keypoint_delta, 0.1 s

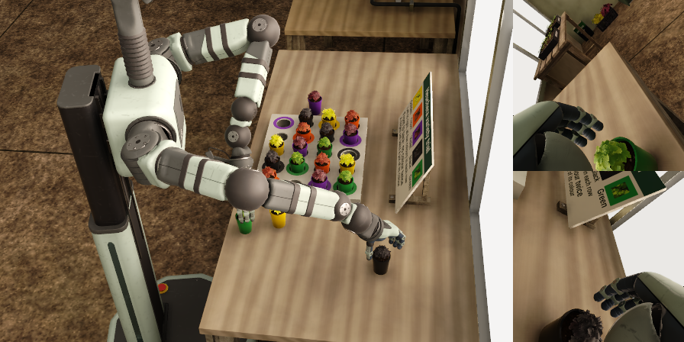R 212 1292 1188, 0 100 -1, 82 0 58, 65, tips 12 0 105, 18 79 106, 3 78 105, -11 79 102. L -138 1292 1357, 1 100 0, -10 0 100, 65, tips 12 -1 105, 18 -78 105, 3 -78 105, -11 -79 103. Base. Camera 1370, -5 65 76, 100 8 0

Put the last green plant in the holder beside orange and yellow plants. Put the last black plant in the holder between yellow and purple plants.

R500522500497501498504501504t500499500i500500500m500500500r500500500 L500523501499499503500499495t500500500i500500500m500500500r500500500 B500500500
